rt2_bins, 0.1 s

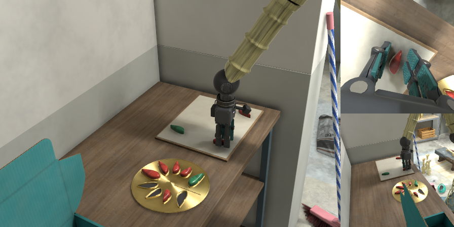R 551 -436 38, 1 0 -100, 33 95 0, 37. Camera 640 731 896, 7 -84 -54, -100 -5 -6

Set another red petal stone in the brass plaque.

0 128 128 128 128 128 128 229
